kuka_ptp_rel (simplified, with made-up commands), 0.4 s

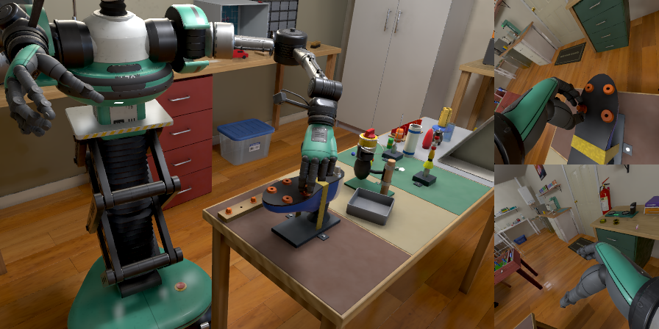R joints 62 64 -35 133 -141 78 -60, 527 -187 409, 63 56 -54, 70 -72 6, 96, tips 15 -12 123, 21 106 124, 4 106 125, -13 107 122, -28 104 102. L joints 93 66 -93 93 100 -49 -17, 560 274 170, 0 -1 -100, -77 64 0, 19, tips 15 -30 124, 24 -64 125, 6 -64 125, -10 -41 65, -22 -39 59. Torso joints 267. Base. Camera 1136 -254 614, -75 47 -46, 51 86 5

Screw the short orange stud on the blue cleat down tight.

R: PTP_REL {A1 -0.07, A2 0.03, A3 -0.01, A4 0.02, A5 -0.04, A6 -0.05, A7 0.03}
L: PTP_REL {A1 0.57, A2 0.05, A3 -0.71, A4 0.28, A5 -0.56, A6 0.35, A7 1.30}
L: GRIP(11.1)
L: SET_thumb({thumb_x -0.1, thumb_y -5.2, thumb_z -0.1})
L: SET_index({index_x 0.0, index_y 3.6, index_z 0.3})
L: SET_middle({middle_x 0.0, middle_y 4.3, middle_z 0.0})
